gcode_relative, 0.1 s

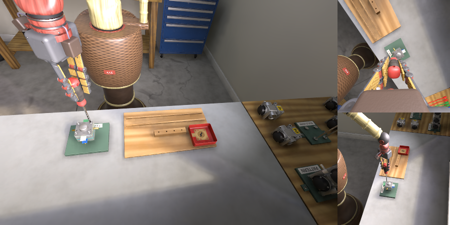R 590 -11 250, 2 -1 -100, 92 -39 2, 30. Camera 952 172 601, -61 17 -77, 12 98 13

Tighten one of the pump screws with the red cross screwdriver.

G91 G1 X0.5 Y-0.3 Z0.1 A-0.1 B0.1 C-12.9 S21.5
